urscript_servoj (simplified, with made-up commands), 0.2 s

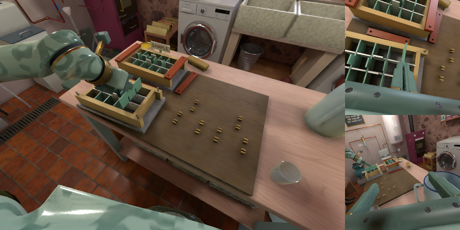R joints 17 51 46 90 -100 117 -90, 422 -484 275, 58 80 -13, 81 -59 0, 110. L joints 92 68 -83 137 -147 88 35, 469 241 142, 57 -11 -82, -20 -98 0, 2. Torso joints 295. Base. Camera 155 16 461, 58 13 -81, 22 -97 0
right: servoj([0.2896, 0.8876, 0.7985, 1.5647, -1.7410, 2.0438, -1.5638])
right: rq_move(0)
left: servoj([1.6142, 1.1939, -1.4508, 2.3891, -2.5660, 1.5279, 0.6152])
left: rq_move(249)
set_torso([0.295])
set_base([0.000, 0.000, 0.0000])

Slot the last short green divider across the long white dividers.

left: servoj([1.6277, 1.1957, -1.4965, 2.3907, -2.5800, 1.4988, 0.6411])
left: rq_move(254)
set_base([0.000, 0.000, -0.0005])
